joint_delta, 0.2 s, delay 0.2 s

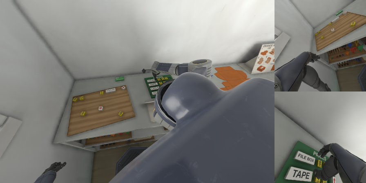R joints 82 79 -117 64 48 -44 57, 413 -668 76, -17 -14 -98, 65 -76 0, 47, tips 15 16 124, 24 78 125, 7 78 125, -10 42 64, -21 39 58. L joints 23 -27 5 142 27 -87 -40, 280 210 153, 0 0 -100, -94 33 0, 96, tips 15 12 123, 21 -106 124, 4 -106 125, -13 -107 122, -28 -104 102. Torso joints 632. Base. Head -47 52. Camera 83 -57 707, 42 -45 -79, -73 -69 0

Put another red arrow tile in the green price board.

R381469548551446305757501t500500500i500500500m500499500r500499501l500500501 L500500500501500499501500 B500500500 E500500
